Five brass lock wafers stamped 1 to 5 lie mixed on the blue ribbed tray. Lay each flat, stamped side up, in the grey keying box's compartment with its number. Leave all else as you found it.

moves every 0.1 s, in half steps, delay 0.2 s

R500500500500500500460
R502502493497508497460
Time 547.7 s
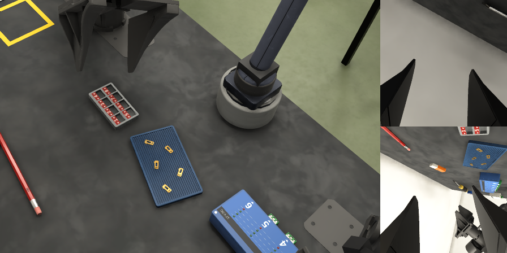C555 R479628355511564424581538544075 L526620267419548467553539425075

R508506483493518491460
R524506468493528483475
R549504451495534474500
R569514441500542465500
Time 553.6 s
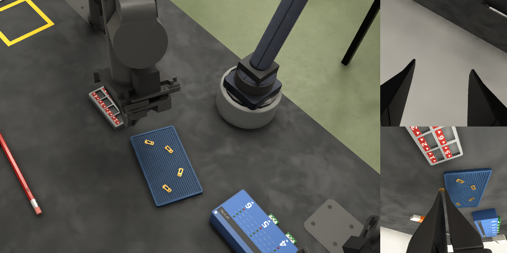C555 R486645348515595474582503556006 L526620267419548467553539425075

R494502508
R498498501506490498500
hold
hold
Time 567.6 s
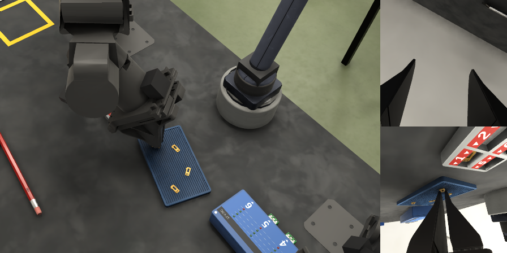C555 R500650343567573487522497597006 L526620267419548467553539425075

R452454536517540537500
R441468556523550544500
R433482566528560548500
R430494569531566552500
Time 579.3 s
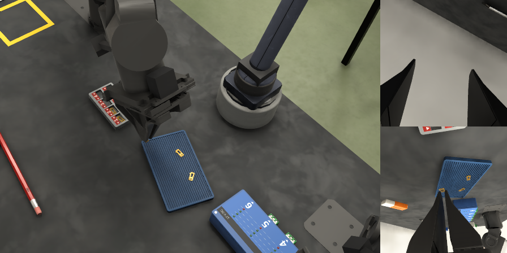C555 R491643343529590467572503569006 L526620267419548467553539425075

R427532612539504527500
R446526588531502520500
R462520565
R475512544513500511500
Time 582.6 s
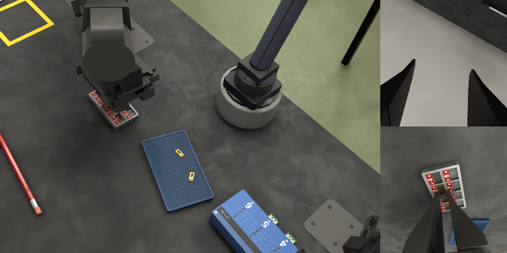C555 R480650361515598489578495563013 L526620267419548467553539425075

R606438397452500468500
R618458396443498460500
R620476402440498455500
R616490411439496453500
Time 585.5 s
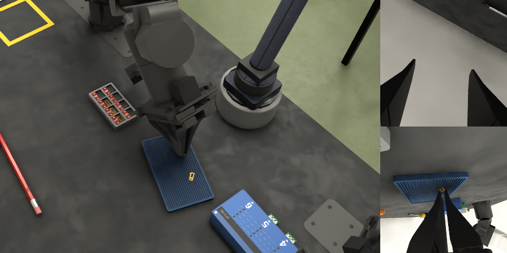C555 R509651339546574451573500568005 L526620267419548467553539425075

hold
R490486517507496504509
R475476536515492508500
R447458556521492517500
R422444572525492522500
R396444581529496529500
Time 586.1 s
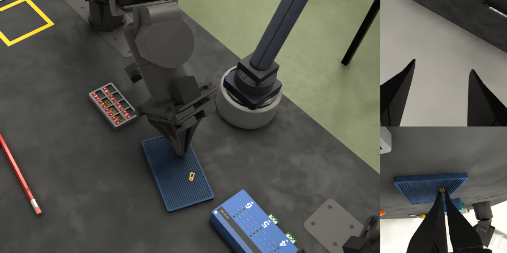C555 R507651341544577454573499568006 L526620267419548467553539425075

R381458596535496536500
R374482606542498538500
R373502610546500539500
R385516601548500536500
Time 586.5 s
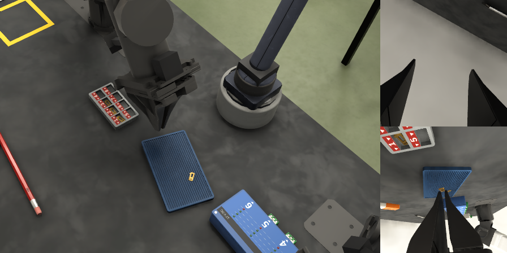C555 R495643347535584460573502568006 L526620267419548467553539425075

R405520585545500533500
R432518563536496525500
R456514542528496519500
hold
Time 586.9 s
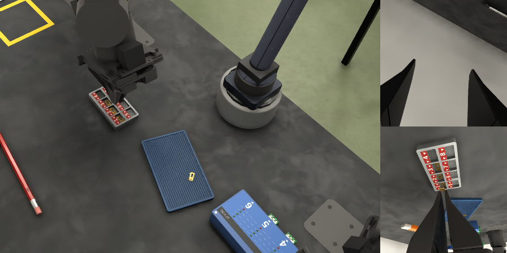C555 R480646360521595477576499565006 L526620267419548467553539425075

R482498509508496508500
hold
R491494496
hold
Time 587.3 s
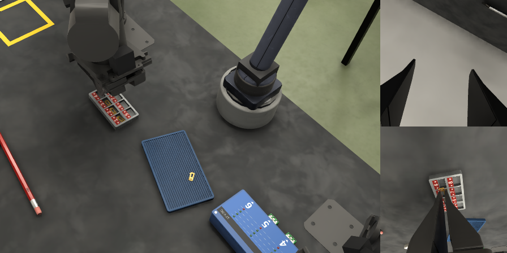C555 R476648365516598487575497566006 L526620267419548467553539425075

R495502491501504502500
R501508489502508499500
R501512489
R501512487502508499500
R501510487500508500500
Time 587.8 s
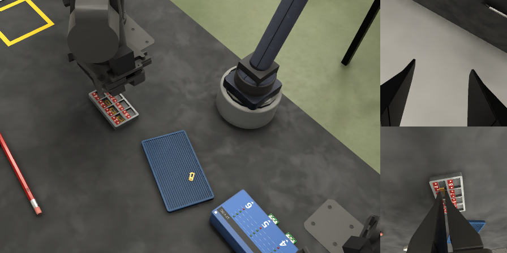C555 R476649365516598489575495566006 L526620267419548467553539425075

hold
R499504490
hold
hold
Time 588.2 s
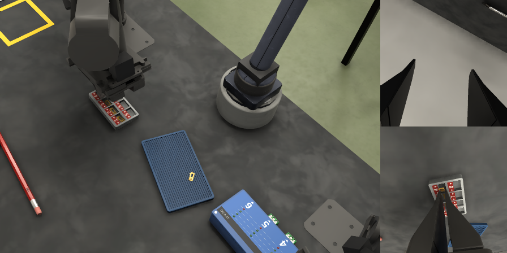C555 R477650365516598490576494565006 L526620267419548467553539425075

R502500493497498497500
R506500492496492495500
hold
R508500492496492495500
R506500492
hold
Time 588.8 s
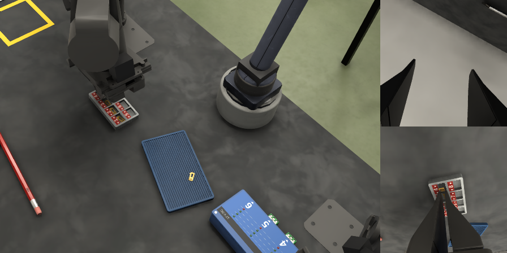C555 R477650365517598490575494566006 L526620267419548467553539425075

R504500493497496497510
R503500495498498499508
R501498496498500501500
R499498496
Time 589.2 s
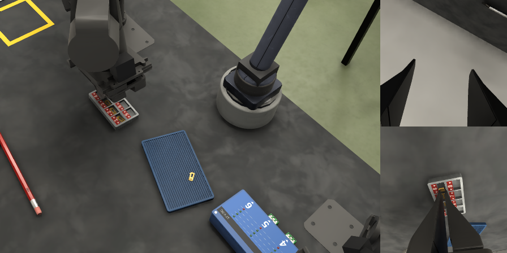C555 R477650365517598490574494566016 L526620267419548467553539425075

hold
hold
hold
hold
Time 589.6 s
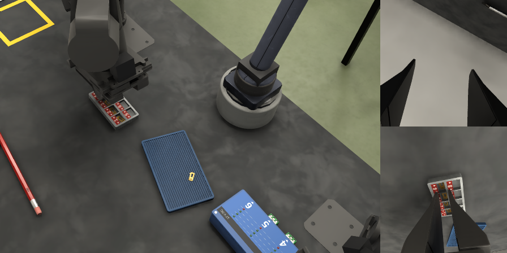C555 R477650365517598490575494566014 L526620267419548467553539425075

R505484495498510501500
R509468487499520502500
R526458466497534503500
R543452440495544504500
R561458414490558503500
R573472405488570501500
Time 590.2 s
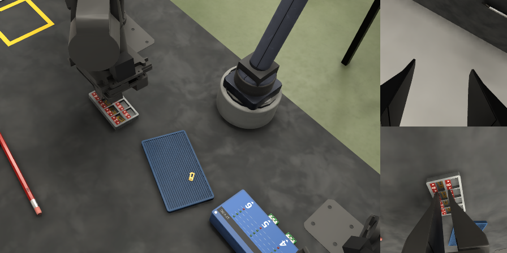C555 R479647363516598488578494562014 L526620267419548467553539425075

R577484404486582502500
R578490401482592501500
R579496397478596502500
R581502396476600503500
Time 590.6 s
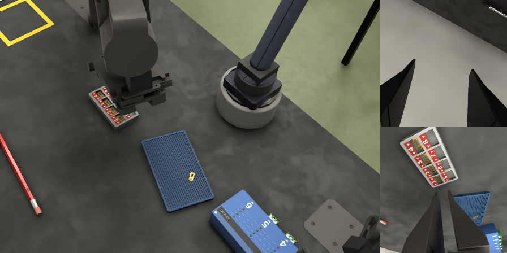C555 R488644353512598482591497542014 L526620267419548467553539425075

R581510396476594505500
R582516400478588504500
R577524410481574505500
R566532423485562504500
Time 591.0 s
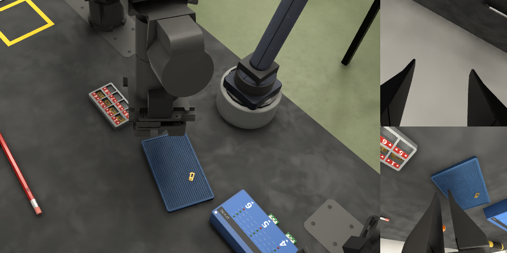C555 R498644343503596474599500510014 L526620267419548467553539425075

R549528438487546504500
R533520453488534501500
R519508464
hold
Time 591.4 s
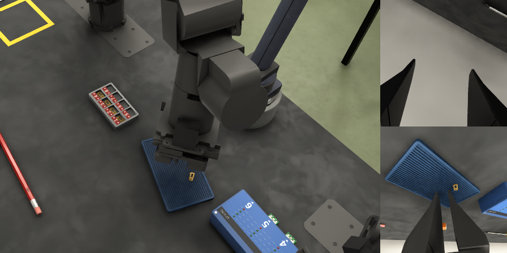C555 R508648334493595470599502483014 L526620267419548467553539425075

R511496474
hold
R511500480
R517504481495500495500
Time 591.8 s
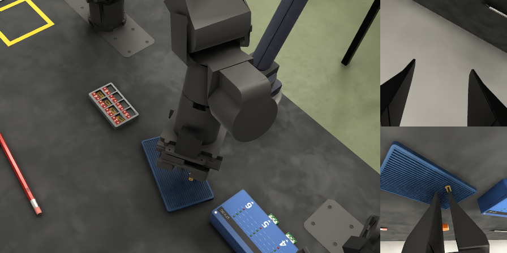C555 R509649331490594468597502475014 L526620267419548467553539425075

R523508479493496491500
R523510479
hold
R517510487498496494500
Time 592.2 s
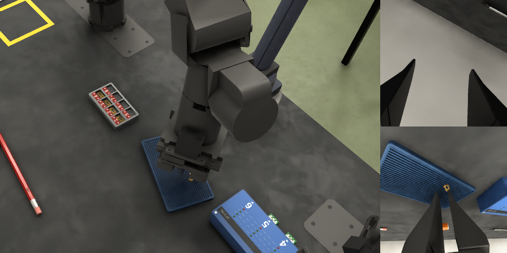C555 R510650331490594467597501474014 L526620267419548467553539425075

hold
hold
R506514500504490501500
R501514502505484503500
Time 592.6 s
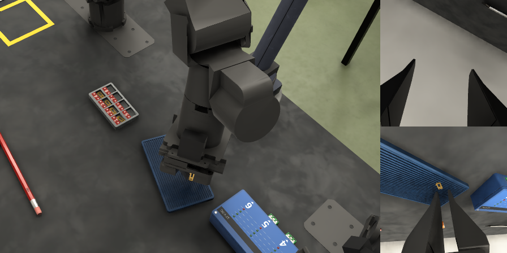C555 R511650329493594466597498475014 L526620267419548467553539425075

R499516504507480504500
R499518504
R501518504507486502500
R501518504
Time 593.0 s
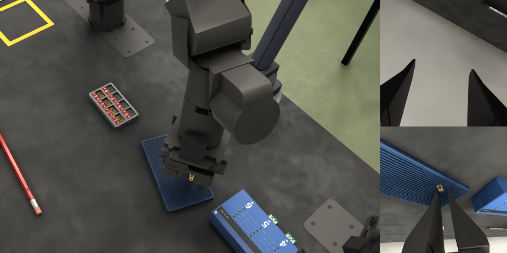C555 R511650329493594466598500479014 L526620267419548467553539425075

R503516503504492501500
hold
hold
R502506499502498499497
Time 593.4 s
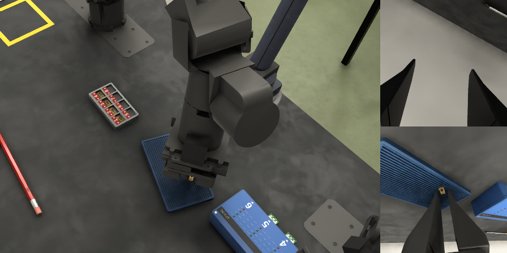C555 R511651330493594467598501482014 L526620267419548467553539425075

R499498498500500500500
R499496498499500498497
hold
R501496498499500498497
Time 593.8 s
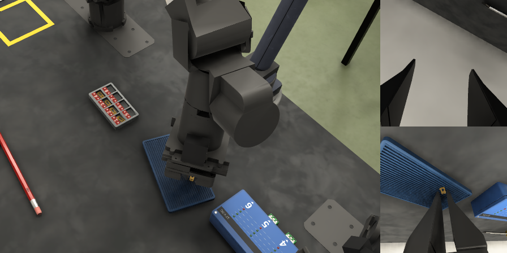C555 R511651330493594467598501482006 L526620267419548467553539425075

hold
hold
R502496499499500498509
hold
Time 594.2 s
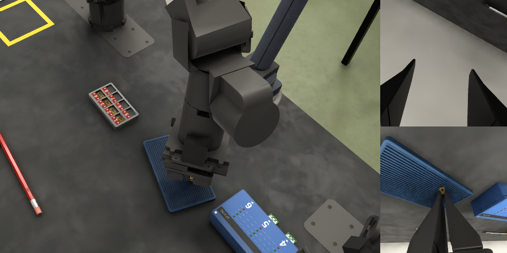C555 R510651330493594467598501482005 L526620267419548467553539425075

hold
R499478502501492498500
R494462510503484497500
R482454532509472495500
R469448552515460496500
R456446566519448493500
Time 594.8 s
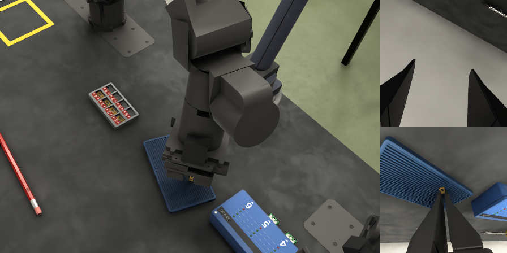C555 R510651330494595468599501484006 L526620267419548467553539425075

R445454578523438494500
R436472589529428498500
R429488595534420501500
R430496590535416505500
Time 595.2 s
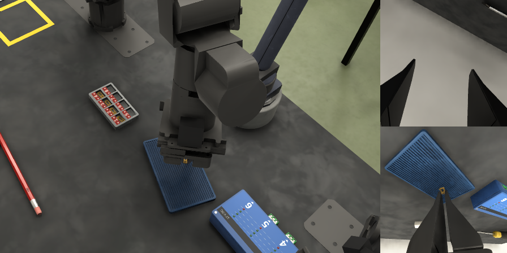C555 R505643335502596472600499502006 L526620267419548467553539425075

R432500583531414506500
R439506577528416505500
R444512574526420505500
R452520574526430503500
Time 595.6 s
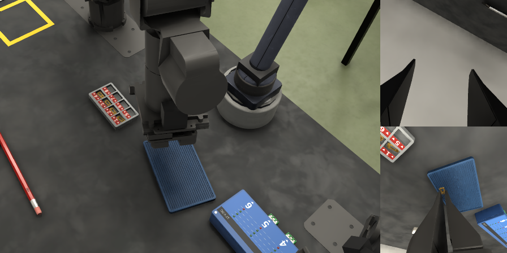C555 R496643345505599487594500534006 L526620267419548467553539425075

R460524572523442502500
R469520561519458501500
R478514546515472500500
R487504529
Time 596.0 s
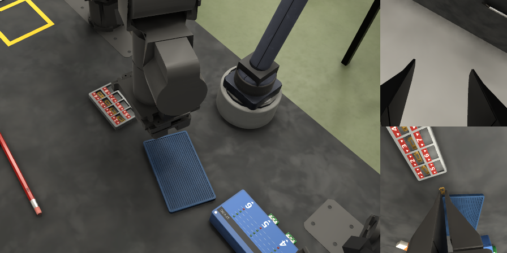C555 R490646354504600500580497559006 L526620267419548467553539425075

hold
hold
hold
R499508502
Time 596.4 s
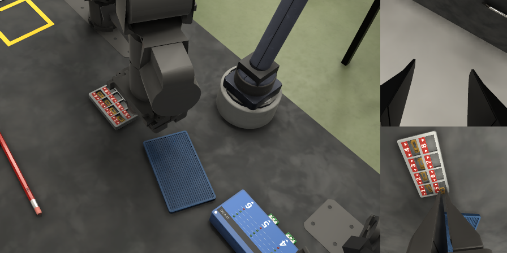C555 R488648357503600504575495566006 L526620267419548467553539425075

R501518498504500499500
R501522496
R499526498506500500500
hold
hold
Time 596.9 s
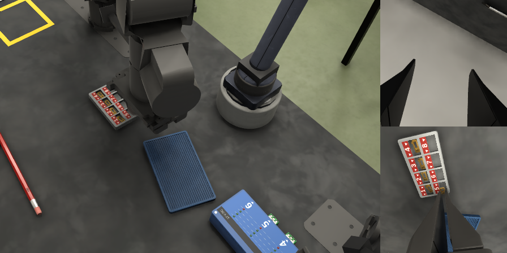C555 R488649357503600505575494566006 L526620267419548467553539425075

hold
hold
R499504498499500498510
R501500498499500498508
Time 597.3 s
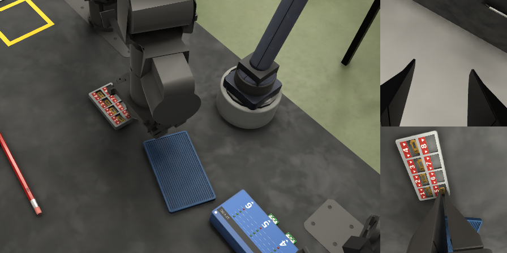C555 R488650357503600506575494566006 L526620267419548467553539425075

R501498498
hold
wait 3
R499476502499498496540
R497454511500494494540
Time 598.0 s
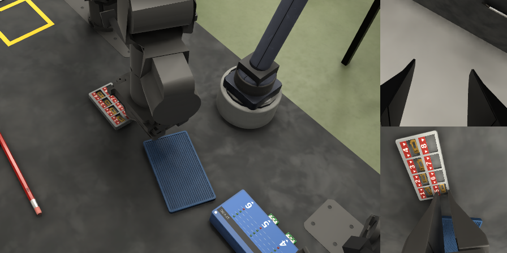C555 R488650357503600506575494566014 L526620267419548467553539425075

R488432530497494488540
R476412548489492482531
R465406560481496478500
R457416568478500479500
